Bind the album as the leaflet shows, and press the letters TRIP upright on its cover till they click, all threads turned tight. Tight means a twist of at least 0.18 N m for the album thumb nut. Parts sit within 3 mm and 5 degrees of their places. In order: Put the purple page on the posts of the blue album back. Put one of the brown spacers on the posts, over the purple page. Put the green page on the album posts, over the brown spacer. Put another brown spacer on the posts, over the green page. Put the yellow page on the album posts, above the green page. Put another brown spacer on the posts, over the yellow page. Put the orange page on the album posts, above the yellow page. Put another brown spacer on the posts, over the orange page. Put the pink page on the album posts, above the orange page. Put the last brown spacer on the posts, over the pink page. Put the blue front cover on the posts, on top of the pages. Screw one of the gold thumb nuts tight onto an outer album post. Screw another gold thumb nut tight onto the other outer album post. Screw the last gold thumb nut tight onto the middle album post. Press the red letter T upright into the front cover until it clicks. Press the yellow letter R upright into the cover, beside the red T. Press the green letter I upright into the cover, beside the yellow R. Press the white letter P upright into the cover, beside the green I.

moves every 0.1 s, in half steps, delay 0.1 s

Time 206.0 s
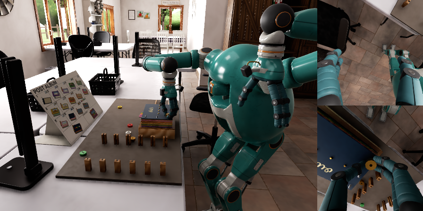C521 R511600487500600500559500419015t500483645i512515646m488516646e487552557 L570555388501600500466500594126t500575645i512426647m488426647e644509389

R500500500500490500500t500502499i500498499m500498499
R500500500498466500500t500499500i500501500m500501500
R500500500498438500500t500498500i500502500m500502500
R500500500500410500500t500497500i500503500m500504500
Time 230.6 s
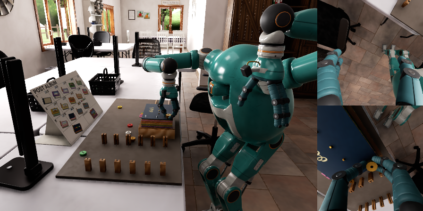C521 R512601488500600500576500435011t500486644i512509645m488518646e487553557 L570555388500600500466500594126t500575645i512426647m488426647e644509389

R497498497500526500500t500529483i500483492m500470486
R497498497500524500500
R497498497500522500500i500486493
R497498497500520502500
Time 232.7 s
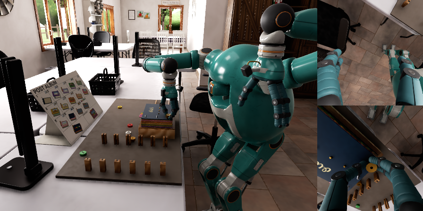C521 R512601488500600500573500432013t500483644i512506643m488521647e487553557 L570555388500600500466500594126t500575645i512426647m488426647e644509389

R495498495500402502500m500504500
R495500493498394502500t500498499i500502499m500501500
R497500493498390500500m500498500
R499500496500390500500t500500499
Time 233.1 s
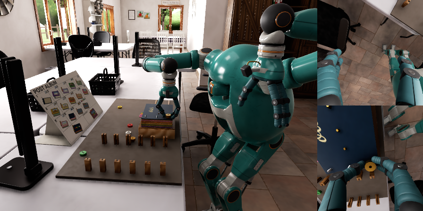C521 R511601487500600500600500500021t500480644i512512644m488524647e487553557 L570555388500600500466500594126t500575645i512426647m488426647e644509389

R499500496500390502500
R501500496498388502500i500496499
R500500498498390502500t500502500
R500500500500420500500i500495498
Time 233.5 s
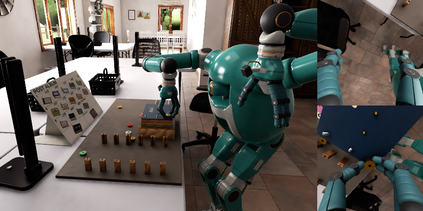C521 R511601487500600499569501573022t500479644i512514644m488522647e487553557 L570555388500600500466500594126t500575645i512426647m488426647e644509389

R500500500500462500500t500503500i500493498
Rt500504499i500492497
Ri500492497
Rt500501500i500499500m500499500
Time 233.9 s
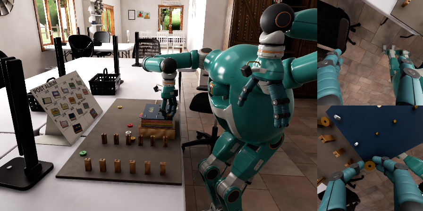C521 R511601487500600499555501583021t500479645i512513644m488522647e487553557 L570555388500600500466500594126t500575645i512426647m488426647e644509389

Rt500499501i500504502m500494500
Rt500498501i500505502
Rm500494500
Rm500494500
R500500500m500494500
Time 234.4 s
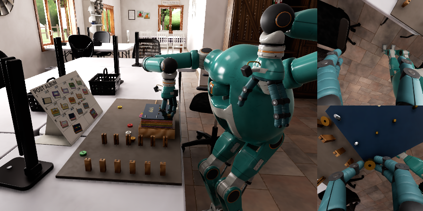C521 R511601487500600499555501583022t500477646i512517646m488515647e487553557 L570555388500600500466500594126t500575645i512426647m488426647e644509389

Rm500494500
Rt500507498i500496499m500495498
Rt500515495i500490497m500489495
Rt500517494i500489496m500488494
Ri500490496m500486494
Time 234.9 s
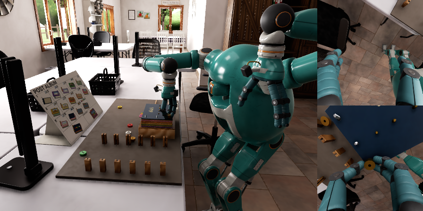C521 R511601487500600499555500583016t500480645i512514645m488513647e487553557 L570555388500600500466500594126t500575645i512426647m488426647e644509389

R500500500500508500500t500518493i500488496m500484493
R500500500500520500500t500521490i500485494m500481491
R498500502500536500500t500524489i500483493m500479490
R498500502500556500500t500527486i500481491m500476488e500494502
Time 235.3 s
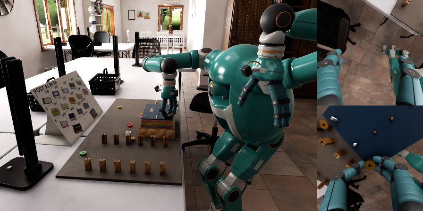C521 R511601487500600499567500575015t500481645i512513645m488513647e487553557 L570555388500600500466500594126t500575645i512426647m488426647e644509389

R500500502502568500500t500530484i500479490m500473486
R500498500500570500500t500531483m500471485
R500498498500570500500i500483492m500470484
R500498500500570500500
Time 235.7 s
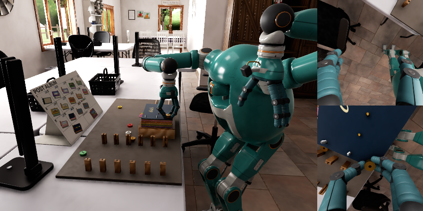C521 R511601487500600500594500533012t500482644i512509644m488514647e487552557 L570555388501600500466500594126t500575645i512426647m488426647e644509389

R500498500500572498500
R500498498500572500500
R501498496500560500500i500489494m500467482
R499498494500540500500t500527485i500492496m500465482
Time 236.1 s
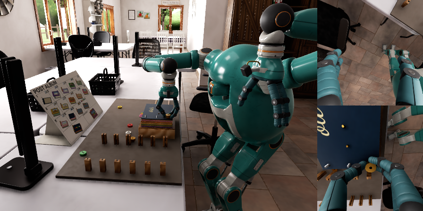C521 R511601488500600500599500485009t500484643i512503642m488517647e487553557 L570555389500600500466500594126t500575645i512426647m488426647e644509389

R499498494500528500500
R499498494500524502500i500495498m500464481
R499498494500524502500
R500500498500494500500i500497498m500463480
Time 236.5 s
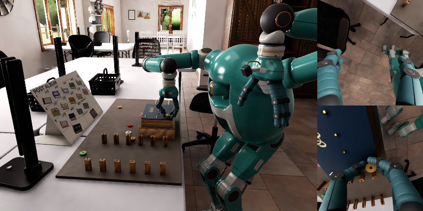C521 R511601488500600500594500467008t500484643i512501642m488518648e487553557 L570555389500600500466500594126t500575645i512426647m488426647e644509389

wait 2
R500500498
Ri500498499m500462479
R500500498500504500500
R500500498500510500500
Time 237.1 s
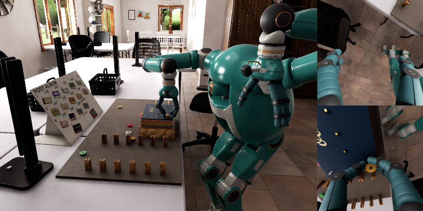C521 R511601488501600500596499474008t500484643i512502642m488518648e487553558 L570555388500600500466500594126t500575645i512426647m488426647e644509389

R500500498500512500500
hold
hold
R501500496502518500500i500499500m500461478
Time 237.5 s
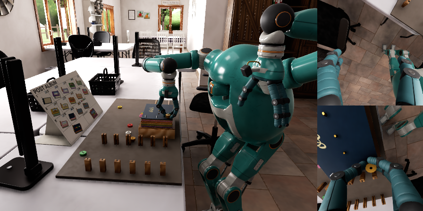C521 R511601488501600500595499469008t500484643i512502642m488518648e487554558 L570555388500600500466500594126t500575645i512426647m488426647e644509389

R501500496502532500500
R501500496500524502500i500501501
Rt500524487i500491494m500464480
hold
